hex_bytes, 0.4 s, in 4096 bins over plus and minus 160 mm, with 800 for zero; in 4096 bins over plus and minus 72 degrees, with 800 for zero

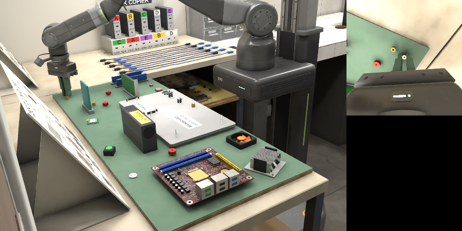R -435 456 1289, 1 100 0, -84 1 54, 10. Base. Camera 483, -2 41 91, 100 6 0

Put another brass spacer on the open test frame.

80079A735800800800FFE800800800
